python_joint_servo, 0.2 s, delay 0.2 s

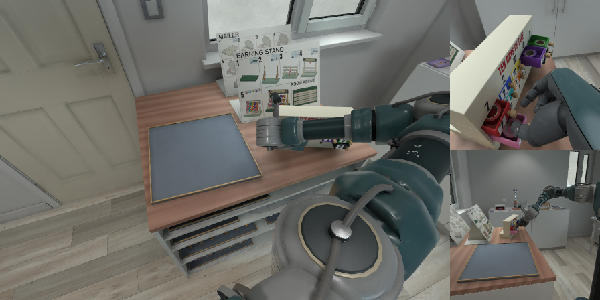R joints 82 107 -110 122 -148 96 2, 257 -605 926, 39 -51 -77, -80 -61 0, 13, tips 15 27 125, 15 67 126, 6 43 74, -10 40 66, -21 39 59. Torso joints 701. Base. Head -50 48. Camera 101 -66 1421, 43 -51 -74, -77 -64 0
arm.servo_j([1.431, 1.874, -1.927, 2.130, -2.577, 1.671, 0.030])
arm.gripper.move(0.013)
arm.move_thumb(0.015, 0.027, 0.125)
arm.move_index(0.015, 0.067, 0.126)
arm.move_middle(0.006, 0.043, 0.074)
arm.move_ring(-0.010, 0.040, 0.066)
arm.move_little(-0.021, 0.039, 0.059)
torso.move(0.701)
base.move(0.000, 0.000, 0.000)
head.move(-0.872, 0.833)

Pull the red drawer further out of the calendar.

arm.servo_j([1.426, 1.850, -1.933, 2.083, -2.575, 1.642, 0.029])
arm.gripper.move(0.005)
arm.move_thumb(0.015, 0.033, 0.125)
arm.move_index(0.016, 0.061, 0.126)
